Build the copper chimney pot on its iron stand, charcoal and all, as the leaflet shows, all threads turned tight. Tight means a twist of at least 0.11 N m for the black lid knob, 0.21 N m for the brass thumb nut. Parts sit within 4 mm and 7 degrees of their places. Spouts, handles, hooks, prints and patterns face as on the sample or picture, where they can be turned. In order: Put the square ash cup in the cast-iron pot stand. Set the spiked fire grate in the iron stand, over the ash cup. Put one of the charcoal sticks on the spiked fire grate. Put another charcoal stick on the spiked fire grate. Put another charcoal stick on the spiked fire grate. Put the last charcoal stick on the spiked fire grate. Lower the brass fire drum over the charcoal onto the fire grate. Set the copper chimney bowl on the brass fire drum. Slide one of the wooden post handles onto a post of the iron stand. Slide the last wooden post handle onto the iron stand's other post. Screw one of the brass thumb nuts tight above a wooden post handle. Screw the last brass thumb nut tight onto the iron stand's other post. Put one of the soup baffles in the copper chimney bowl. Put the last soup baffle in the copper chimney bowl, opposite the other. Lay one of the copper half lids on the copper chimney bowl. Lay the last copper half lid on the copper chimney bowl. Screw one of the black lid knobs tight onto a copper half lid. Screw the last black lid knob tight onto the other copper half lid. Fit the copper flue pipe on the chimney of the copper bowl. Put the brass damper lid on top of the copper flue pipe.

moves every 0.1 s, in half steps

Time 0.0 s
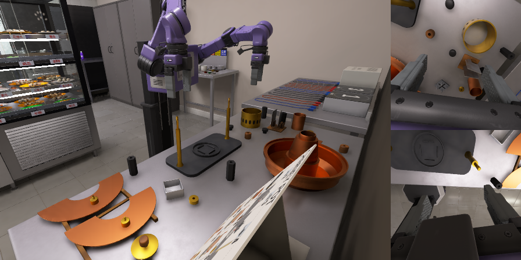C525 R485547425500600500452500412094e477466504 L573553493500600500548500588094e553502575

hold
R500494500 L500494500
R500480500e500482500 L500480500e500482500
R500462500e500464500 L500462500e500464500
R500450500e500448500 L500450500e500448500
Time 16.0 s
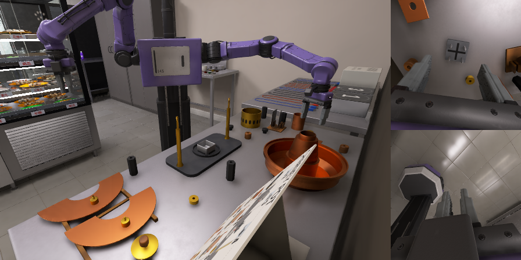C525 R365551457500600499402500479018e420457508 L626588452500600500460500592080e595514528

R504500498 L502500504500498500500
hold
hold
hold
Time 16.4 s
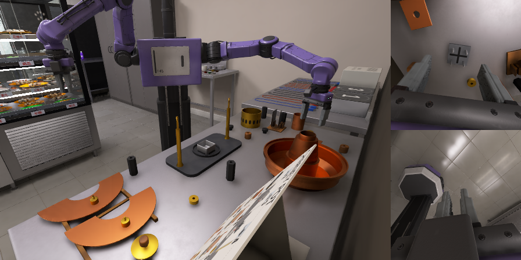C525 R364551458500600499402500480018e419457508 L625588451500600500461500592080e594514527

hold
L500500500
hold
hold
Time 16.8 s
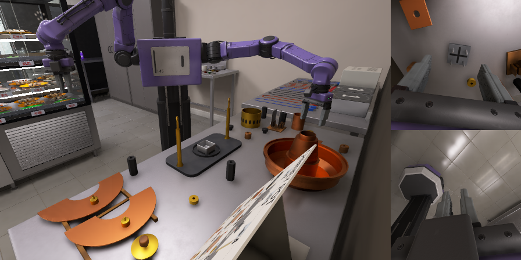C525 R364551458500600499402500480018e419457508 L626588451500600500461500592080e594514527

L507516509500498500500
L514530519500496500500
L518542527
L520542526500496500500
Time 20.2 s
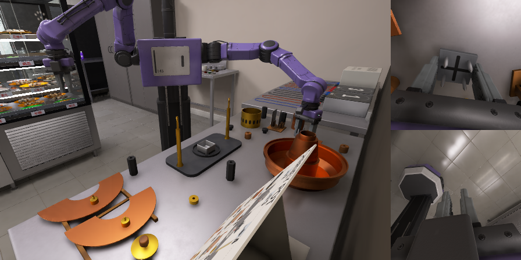C525 R365551458500600499402500480018e419457508 L619606454500600500455500589058e595519528

L362472477500488502500
L362478477500488502500
L360480480500488502500
L360478480500488500500
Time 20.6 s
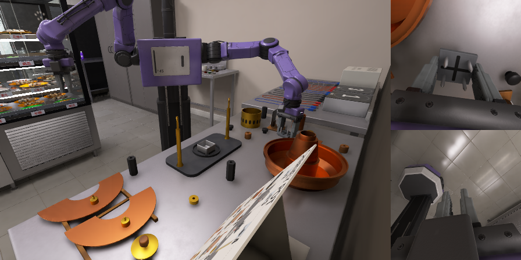C525 R365551458500600499402500480018e419457508 L597602451500600500449500586058e595516529

L360478480500488500500
L360478478500488500500
L360480478500488502500
L362478477500488502500
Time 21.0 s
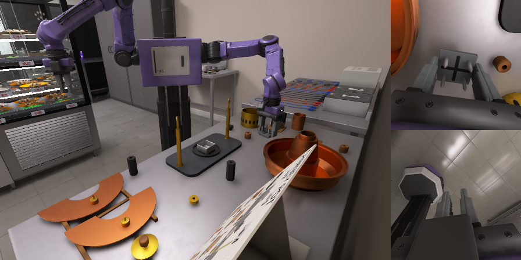C525 R365551458500600499402500480018e419457508 L574599447500600500443500582058e593513523

L362478479500488500500e471490446
L362478479500488500500
L360480480500488500500
L360478478500488502500
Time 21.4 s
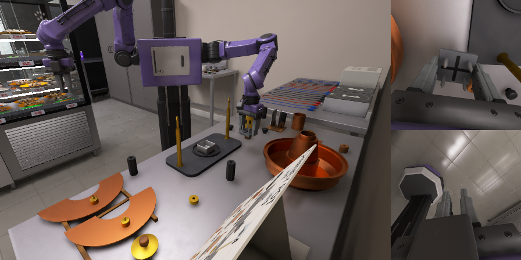C525 R365551458500600499402500480018e419457508 L552595444501600500438500578058e587511514

L360480480500488502500
L362478477498488500500
L362478479498488500500
L364480479500488500500
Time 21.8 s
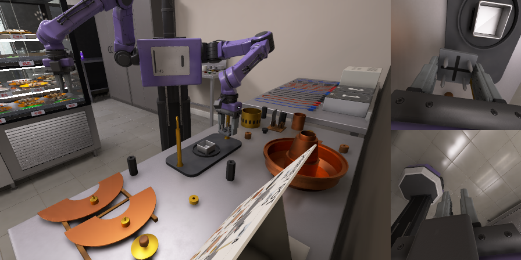C525 R365551458500600499402500480018e419457508 L529592440501600500432500574058e578509502

L376480482500488502500
L396484485
L429488490498494500500
hold
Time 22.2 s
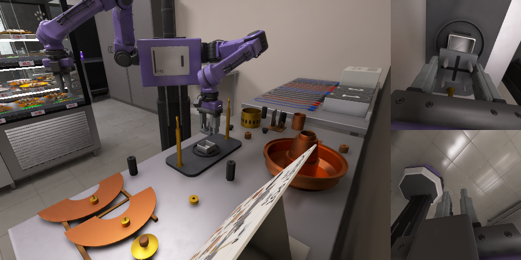C525 R364551458500600499402500480018e419457508 L511590438500600500429500570058e567508494

L486496499
hold
hold
hold
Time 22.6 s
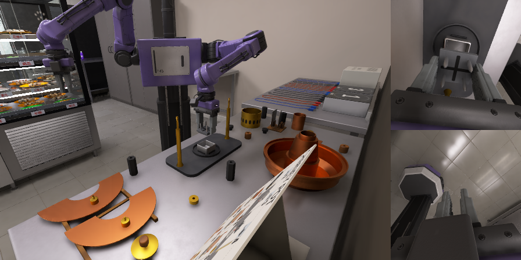C525 R365551458500600499402500480018e419457508 L509590438500600500428501570058e566508493

L500516500
L500534500502500500500
L500550500
L502556500
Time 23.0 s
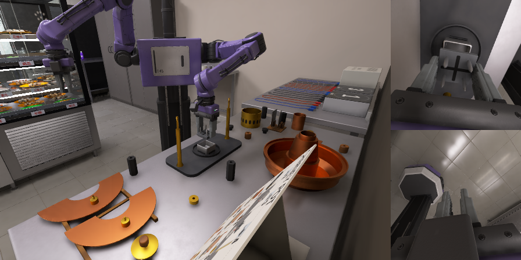C525 R365551458500600499402500480018e419457508 L509595438500600501428500570058e566510492

L502552500
L500544500
L498532500
L498524500
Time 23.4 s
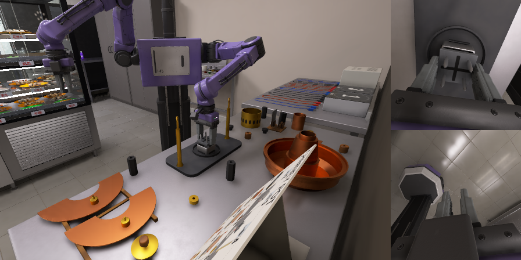C525 R365551458500600499402500480018e419457508 L509602437500600501428500570058e565514491

L500518500
L500516500
hold
hold
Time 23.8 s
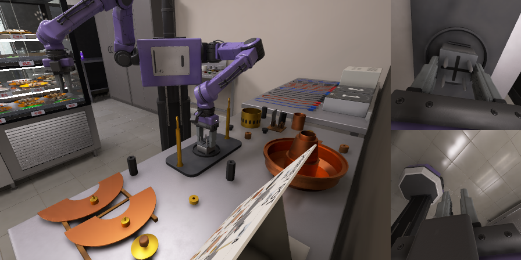C525 R365551458500600499402500480018e419457508 L509605437500600500428500570058e564516491

hold
L500502502502500500510
hold
hold
hold
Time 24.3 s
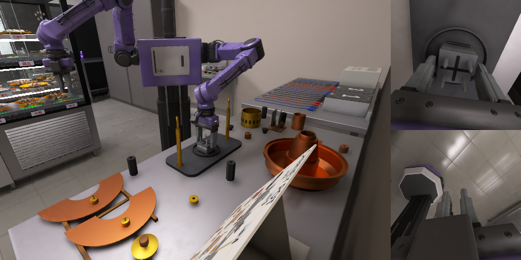C525 R364551458500600499402500480018e419457508 L509605437500600501428499570068e564516491

L500496500
L500482500
L502462500498500500500
L508436499
